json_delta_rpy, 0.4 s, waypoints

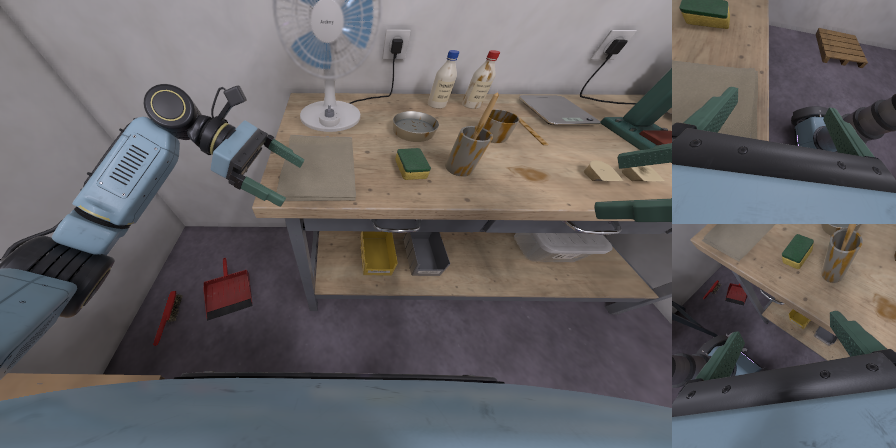R 323 -363 187, 56 49 -67, 71 -70 9, 110. L 441 98 92, -16 -84 -52, -98 18 2, 110. Camera 97 1 376, 63 1 -78, 1 -100 0

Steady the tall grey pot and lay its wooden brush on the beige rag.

{"right": {"position": {"x": -0.1, "y": 0.1, "z": -15.4}}, "left": {"position": {"x": -0.1, "y": 0.0, "z": -15.3}}}
